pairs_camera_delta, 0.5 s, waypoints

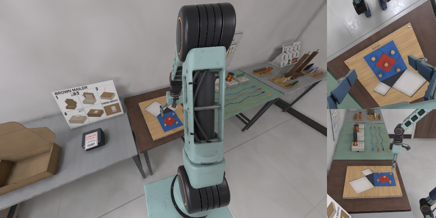R 67 33 778, 0 67 74, -99 11 -10, 138. Base. Camera 751, 0 -69 -72

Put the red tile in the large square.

done
